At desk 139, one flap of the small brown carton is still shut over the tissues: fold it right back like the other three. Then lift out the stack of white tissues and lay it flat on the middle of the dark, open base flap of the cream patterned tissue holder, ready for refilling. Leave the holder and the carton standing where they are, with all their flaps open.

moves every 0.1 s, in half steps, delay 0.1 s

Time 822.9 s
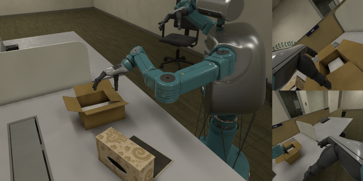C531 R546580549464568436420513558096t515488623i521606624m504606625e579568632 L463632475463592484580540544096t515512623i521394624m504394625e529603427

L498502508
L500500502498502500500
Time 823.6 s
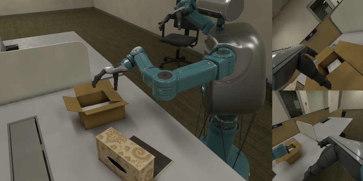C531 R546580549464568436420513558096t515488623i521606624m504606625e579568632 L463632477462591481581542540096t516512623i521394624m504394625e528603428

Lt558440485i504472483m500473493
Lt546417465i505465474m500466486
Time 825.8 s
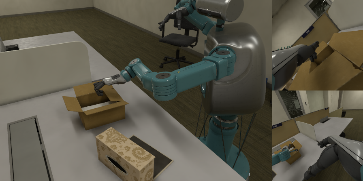C531 R546580549464568436420513558096t515488623i521606624m504606625e579568632 L460650476462591481581542540000t562403579i523432598m505430603e528606429

L509540504
L520524509e499506506
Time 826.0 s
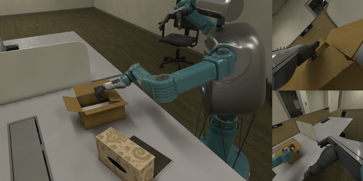C531 R546580549464568436420513558096t515488623i521606624m504606625e579568632 L461656476462591481581542540000t564404580i523431598m505429605e528609429

L526508512e497490505
L524494512e495476505
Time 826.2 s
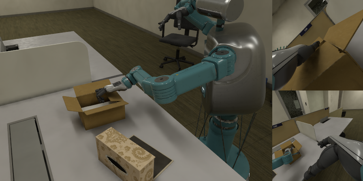C531 R546580549464568436420513558096t515488623i521606624m504606625e579568632 L463657478462591481581543540000t564404580i523431598m505429605e527608430

L520482509500500500500e495472503
L515474508e496468501
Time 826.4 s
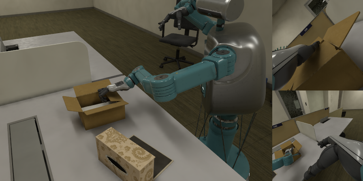C531 R546580549464568436420513558096t515488623i521606624m504606625e579568632 L465656479462590481581543540000t564404580i523431598m505429605e527605430

L513468507e495462503
L515464508e495466503
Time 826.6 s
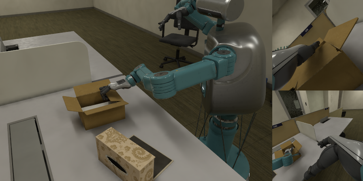C531 R546580549464568436420513558096t515488623i521606624m504606625e579568632 L467653479462590481581543540000t564404580i523431598m505429605e526601431

L522462509e497468503
L530462513e497464505
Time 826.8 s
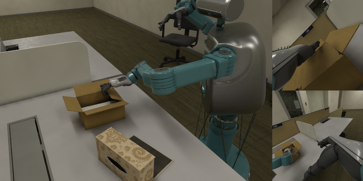C531 R546580549464568436420513558096t515488623i521606624m504606625e579568632 L468649480462590481581543540000t564404580i523431598m505429605e526598431

L539464520e495458513
L546472523e493454521
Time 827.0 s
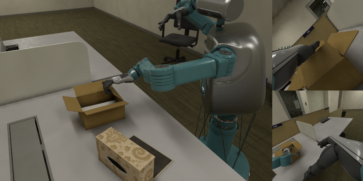C531 R547580548464568436420513558096t515488623i521606624m504606625e579568632 L473645483462590481581543540000t564404580i523431599m505429605e525593432

L550482524e493454529
L552492525e492458533
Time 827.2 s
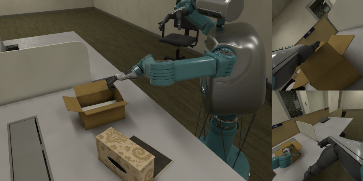C531 R546580549464568436420513558096t515488623i521606624m504606625e579568632 L477643485461590481581543540000t564404580i523431599m505429605e525589435

L552506523e491464539
L550520522e489472545
